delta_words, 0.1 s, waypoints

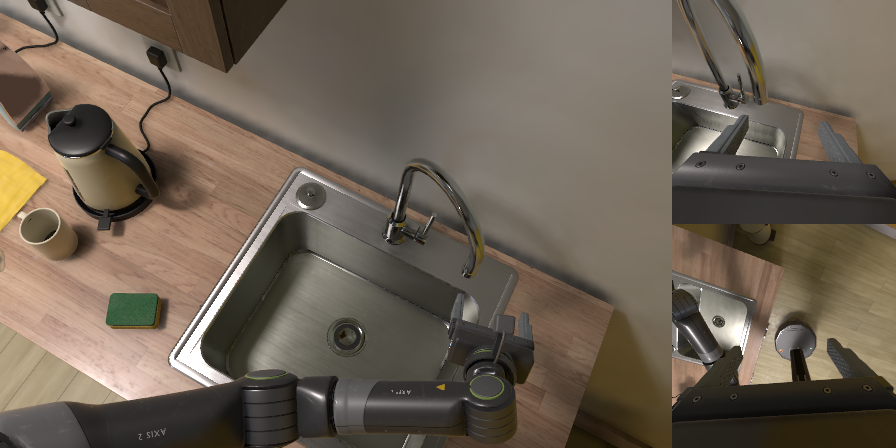R 121 558 -166, 0 100 0, -8 0 -100, 110. L 248 880 262, 25 58 77, 95 0 -30, 90. Camera 2039, 1 91 43, 100 -1 0

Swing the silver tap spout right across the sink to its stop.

R left 2 up 1 away 2 tipaway 0 L left 1 away 1 tipaway 0
